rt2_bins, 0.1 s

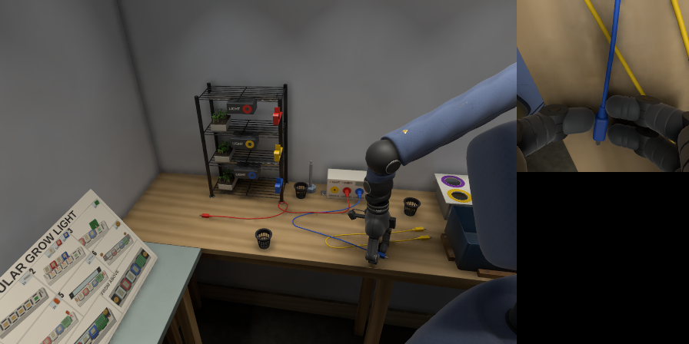R 530 -234 3, -10 -8 -99, 63 -77 0, 10, tips 0 -19 158, 15 12 159, -15 16 160. Base. Camera -54 334 820, 79 -27 -55, -35 -94 -5

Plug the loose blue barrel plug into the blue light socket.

0 128 128 128 128 128 128 239 128 128 128 128 128 128 128 128 128 128 128 128
